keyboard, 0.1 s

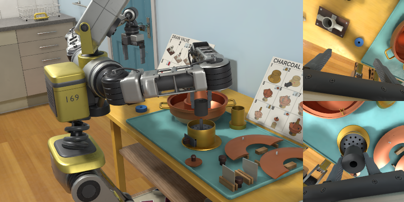R 155 549 1386, 0 100 -1, 100 0 -10, 50. L -109 464 1801, 0 100 0, 68 0 -73, 110. Base. Camera 712, -2 35 94, 100 6 0

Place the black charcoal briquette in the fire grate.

R> f1 x5
